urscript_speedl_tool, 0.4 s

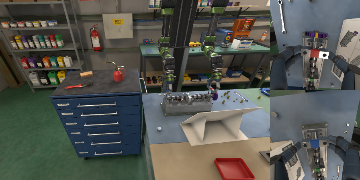R 260 599 876, 0 100 0, -5 0 100, 65, tips 0 -42 141, 12 40 143, -12 40 144. L 630 599 896, 0 100 0, 6 0 -100, 65, tips 0 41 142, 12 -41 144, -12 -40 143. Base. Camera 802, -1 56 83, 100 2 0

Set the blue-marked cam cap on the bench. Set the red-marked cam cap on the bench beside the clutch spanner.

speedl(in_tool([0.005, 0.023, 0.000, 0.00, 0.00, 0.00]), a=5) # right
rq_move(153) # right
set_thumb([0.000, 0.000, 0.000]) # right
set_index([0.000, 0.000, 0.000]) # right
set_middle([0.000, 0.000, 0.000]) # right
speedl(in_tool([-0.004, -0.023, 0.000, 0.00, 0.00, 0.00]), a=5) # left
rq_move(159) # left
set_thumb([0.000, 0.000, 0.000]) # left
set_index([0.000, 0.006, -0.001]) # left
set_middle([0.000, -0.004, 0.003]) # left
set_base([0.000, 0.000, 0.000])
